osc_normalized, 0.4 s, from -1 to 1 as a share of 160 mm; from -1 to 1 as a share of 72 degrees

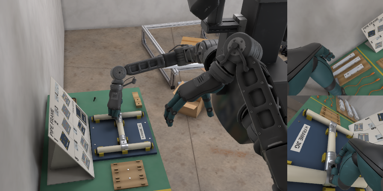R 432 -386 800, 0 -2 -100, 32 95 -2, 5, tips 17 33 107, 18 61 108, 7 43 74, -10 40 66. L 293 245 1296, 0 0 -100, -100 0 0, 96, tips 15 12 123, 21 -106 124, 4 -106 125, -13 -107 122. Base. Camera 544 908 1848, -15 -80 -58, -99 17 2

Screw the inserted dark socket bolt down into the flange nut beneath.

[-0.004, 0.004, 0.008, 0.003, -0.001, 0.347, 0.90, 0.000, 0.000, 0.000, 0.000, 0.000, 0.000, 0.000, 0.000, 0.000, 0.000, 0.000, 0.000, 0.000, 0.000, 0.000, 0.000, 0.000, 0.000, -1.00, 0.000, 0.000, 0.000, 0.000, 0.000, 0.000, 0.000, 0.000, 0.000, 0.000, 0.000, 0.000, 0.000, 0.000, 0.000]
